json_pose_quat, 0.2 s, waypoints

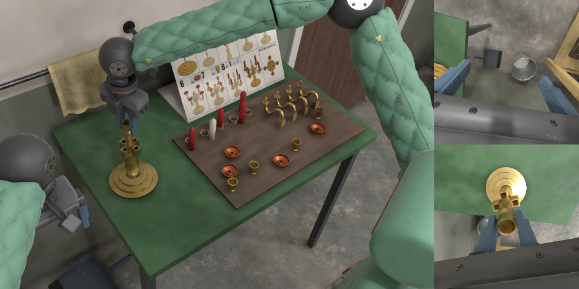R 740 182 222, -1 -1 -100, -94 -33 1, 29. L 499 470 300, 0 0 -100, 0 100 0, 110. Base. Camera 21 532 1019, 50 -46 -74, -62 -79 7
{"right": {"position": [0.740, 0.182, 0.222], "rotation": [0.005, 0.817, -0.577, -0.002], "gripper": 0.029}, "left": {"position": [0.499, 0.470, 0.300], "rotation": [0.001, 0.000, -1.000, 0.001], "gripper": 0.110}, "base": [0.000, 0.000, 0.000]}

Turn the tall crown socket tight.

{"right": {"position": [0.739, 0.182, 0.222], "rotation": [0.004, 0.935, -0.354, -0.005], "gripper": 0.042}, "left": {"position": [0.499, 0.470, 0.301], "rotation": [0.002, 0.000, -1.000, 0.000]}}
